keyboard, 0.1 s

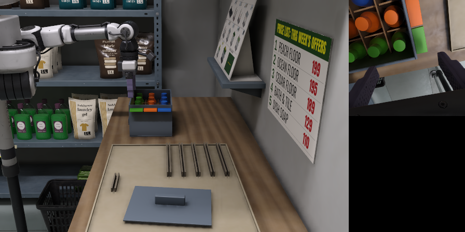R -158 401 1376, 3 100 1, 2 1 -100, 91. Base. Camera 587, 0 34 94, 100 -1 0

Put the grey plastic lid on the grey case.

> d8 s24 e1 x5
